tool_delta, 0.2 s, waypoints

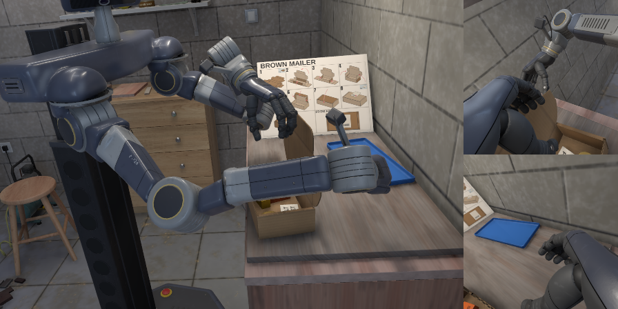R 220 399 719, -23 64 73, 96 0 30, 72, tips 15 3 124, 21 91 125, 4 90 125, -12 91 122, -27 92 108. L 59 317 804, 7 94 -34, -76 27 59, 56, tips 15 -11 124, 21 -82 126, 4 -83 125, -13 -83 121, -27 -84 110. Base. Camera 1390, -4 41 91, 100 9 0

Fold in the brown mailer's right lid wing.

R500500500500500500501t500500500i500500500m500500500r500500500l500500500 L483485466498502474500t500500500i500499500m500500500r500500500l500500500 B500500500
